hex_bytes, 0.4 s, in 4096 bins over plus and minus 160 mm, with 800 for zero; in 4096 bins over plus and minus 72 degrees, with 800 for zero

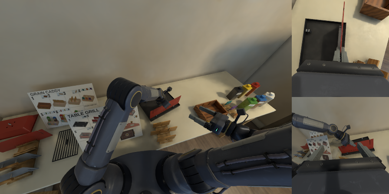R 261 457 273, -67 23 70, 73 32 60, 110. L 162 664 468, 45 86 26, 51 0 -86, 2. Base. Camera 789, 0 77 63, 100 0 0

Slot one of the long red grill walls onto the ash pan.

8008008008008008000007C07F5868800800800FFF800800800
